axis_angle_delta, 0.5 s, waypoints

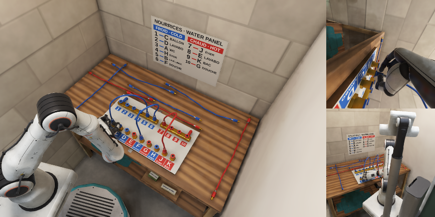R 533 -143 67, 91 -4 -42, 7 100 5, 2, tips 23 50 155, 27 83 159, 9 64 89, -14 62 79, -31 60 72. Base. Camera -61 -603 1124, 58 14 -80, 24 -97 0

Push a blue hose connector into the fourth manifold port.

position: -1.9 1.0 2.9; rotation: 0.16 0.96 -0.23 2.5; gripper: 1.0; thumb: 0.1 -0.6 0.0; index: -0.1 0.6 -0.2; middle: 0.0 -0.2 1.4; ring: 0.0 -0.3 0.9; little: 0.1 -0.4 0.9
base: 0.0 0.0 0.0
